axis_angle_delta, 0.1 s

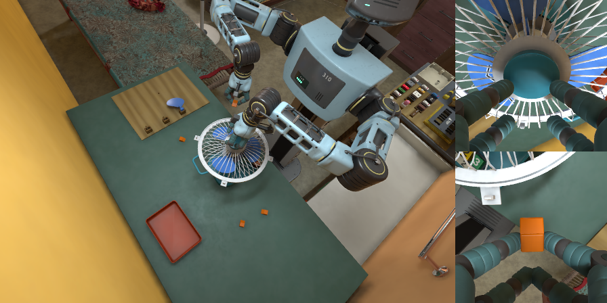R 336 -158 260, 0 0 -100, 62 -78 -1, 12, tips 18 -13 130, 19 15 130, -19 5 130, -19 -4 130. L 474 -7 293, 18 -19 -97, 71 71 0, 30, tips 18 24 131, 19 -23 131, -19 -23 131, -19 23 131. Base. Camera 781 246 971, -34 -29 -89, -80 59 11

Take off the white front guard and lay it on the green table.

right position: -0.2 -5.6 -2.4; rotation: -0.89 0.45 -0.06 0.3; gripper: 0.0; thumb: 0.0 2.9 -1.8; index: 0.0 -4.3 -3.3; middle: 0.0 -3.9 -3.6; ring: 0.0 4.0 -3.7
left position: -0.6 0.4 0.2; rotation: 0.73 0.68 0.00 7.6; gripper: 3.8; thumb: 0.0 0.3 0.0; index: 0.0 -0.4 0.0; middle: 0.0 -0.4 0.0; ring: 0.0 0.4 0.0
base: 0.0 0.0 0.0
